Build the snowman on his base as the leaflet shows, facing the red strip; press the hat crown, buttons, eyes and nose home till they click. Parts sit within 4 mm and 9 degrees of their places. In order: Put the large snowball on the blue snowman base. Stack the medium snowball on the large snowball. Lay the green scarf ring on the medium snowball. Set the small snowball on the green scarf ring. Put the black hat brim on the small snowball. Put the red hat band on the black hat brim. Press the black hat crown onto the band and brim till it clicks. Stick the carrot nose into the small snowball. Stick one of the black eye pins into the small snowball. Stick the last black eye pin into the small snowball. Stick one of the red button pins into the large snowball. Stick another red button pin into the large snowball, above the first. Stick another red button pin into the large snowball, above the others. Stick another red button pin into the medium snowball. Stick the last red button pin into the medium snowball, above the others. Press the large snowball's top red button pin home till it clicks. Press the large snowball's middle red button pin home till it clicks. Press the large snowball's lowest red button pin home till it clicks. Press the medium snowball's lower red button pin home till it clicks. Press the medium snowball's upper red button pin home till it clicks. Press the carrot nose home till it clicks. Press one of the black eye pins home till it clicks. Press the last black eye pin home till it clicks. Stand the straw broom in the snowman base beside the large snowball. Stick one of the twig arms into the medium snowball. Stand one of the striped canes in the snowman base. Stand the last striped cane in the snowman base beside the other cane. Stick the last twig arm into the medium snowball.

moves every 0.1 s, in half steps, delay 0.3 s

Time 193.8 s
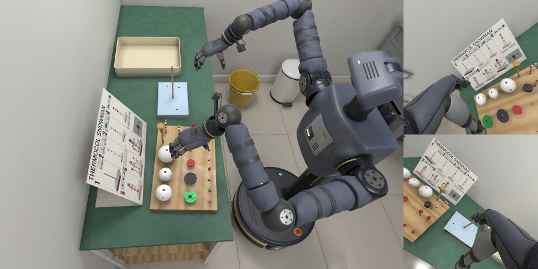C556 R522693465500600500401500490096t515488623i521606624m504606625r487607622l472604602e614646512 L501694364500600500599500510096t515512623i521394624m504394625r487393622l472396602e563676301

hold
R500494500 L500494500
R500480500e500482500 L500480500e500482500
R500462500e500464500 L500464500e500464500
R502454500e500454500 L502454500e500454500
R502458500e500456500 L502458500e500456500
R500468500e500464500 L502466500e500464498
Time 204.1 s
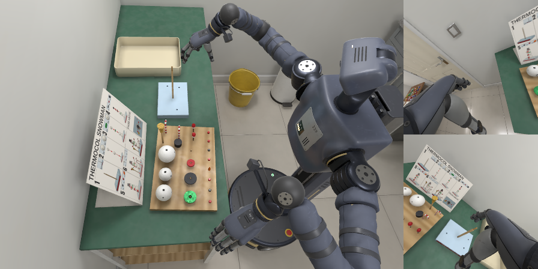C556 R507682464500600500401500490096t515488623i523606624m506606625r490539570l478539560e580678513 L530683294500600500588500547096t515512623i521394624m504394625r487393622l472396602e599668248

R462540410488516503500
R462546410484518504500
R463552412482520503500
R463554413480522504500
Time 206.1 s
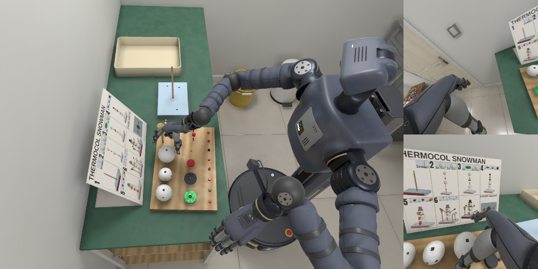C556 R477741392477588458412500548096t515488623i523606624m506606625r490540566l479539560e550716468 L530684294500600500588500547096t515512623i521394624m504394625r487393622l472396602e599668248

hold
hold
R500514500498502501500
R500530500
R501540502
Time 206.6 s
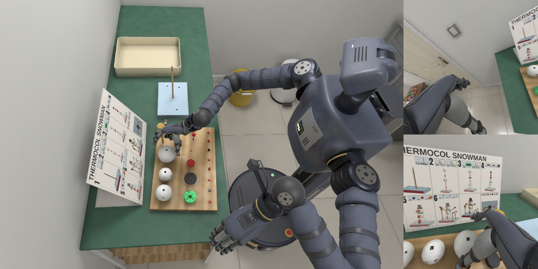C556 R477743391477588458412500548096t515488623i523606624m506606625r490540566l479539560e551717468 L530684294500600500588500547096t515512623i521394624m504394625r487393622l472396602e599668248

R501542502
R501536502
R501528502
R500520500e501502502
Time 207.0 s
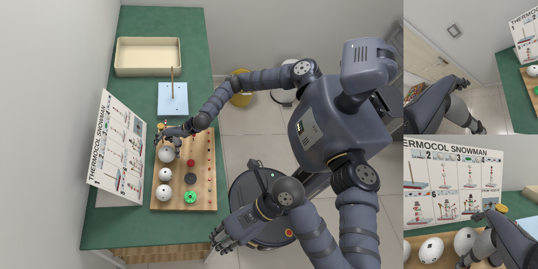C556 R476749392477588458413500549096t515488623i523606624m506606625r490540566l479539560e552719468 L530683294500600500588500547096t515512623i521394624m504394625r487393622l472396602e599668248

R500514500
R500508500
hold
hold
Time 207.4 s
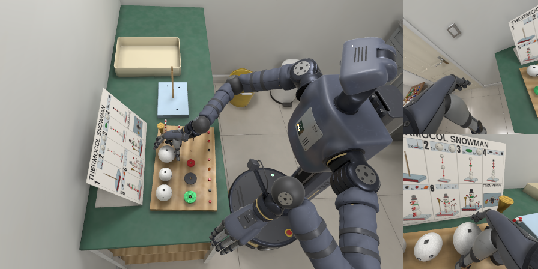C556 R477755392477588458413500549096t515488623i523606624m506606625r490540566l479539560e554721468 L530684294500600500588500547096t515512623i521394624m504394625r487393622l472396602e599668248

Rt500504501i500493501m500496500
Ri500492501m500495500
Rt500504501i501493501m500495500
Rt500507501i501495500m500495500
Ri500495500m500495500
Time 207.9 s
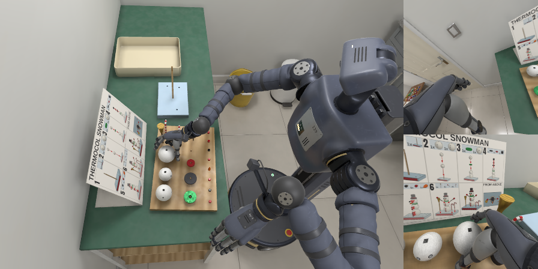C556 R477755392476588458413500549096t515490624i523601625m506604625r490540566l479539560e554722468 L530683294500600500588500547096t515512623i521394624m504394625r487393622l472396602e599668248

Rt500505500i500496500m500495500
Rt500503500i500496500m500495500
Rt500503500i500495500m500495500
Rt500504500m500495500
Ri500495500m500495500
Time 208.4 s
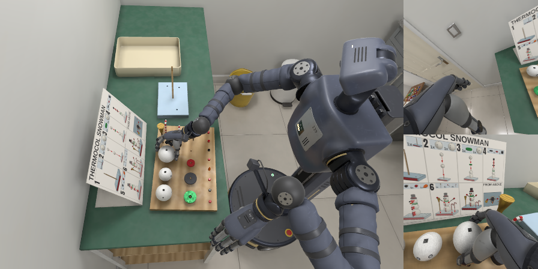C556 R477755392477588458413500549082t515498625i524593625m506597625r490540566l479539560e554722468 L530683294500600500588500547096t515512623i521394624m504394625r487393622l472396602e599668248

Rt500501500i500500499m500495500
Rt500498500i500501500m500495500
Ri500501500m500495500
Rt500506501i500496501m500499500
